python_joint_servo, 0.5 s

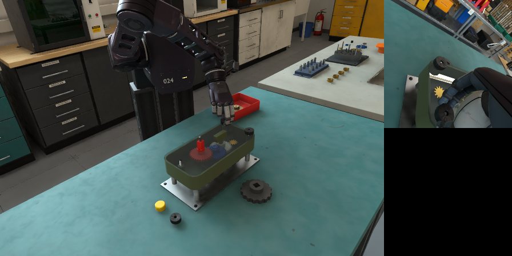R joints 126 1 -115 126 77 -75 135, 382 67 113, 0 0 -100, 99 -16 0, 18, tips 8 23 104, 20 52 105, 6 56 106, -8 35 47, -18 35 43. Torso joints 603. Camera 1030 -274 518, -81 29 -51, 37 93 -6
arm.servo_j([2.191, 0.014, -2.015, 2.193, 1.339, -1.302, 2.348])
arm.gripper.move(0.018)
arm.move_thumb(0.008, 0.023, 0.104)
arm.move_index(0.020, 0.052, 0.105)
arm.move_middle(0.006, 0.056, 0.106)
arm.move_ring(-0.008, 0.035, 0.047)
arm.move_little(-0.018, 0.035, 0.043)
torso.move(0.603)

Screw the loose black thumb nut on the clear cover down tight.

arm.servo_j([2.209, -0.110, -2.023, 2.043, 1.608, -1.412, 2.598])
arm.gripper.move(0.003)
arm.move_thumb(0.020, 0.044, 0.097)
arm.move_index(0.019, 0.045, 0.102)
arm.move_middle(0.005, 0.042, 0.100)
arm.move_ring(-0.008, 0.036, 0.046)
arm.move_little(-0.018, 0.035, 0.042)
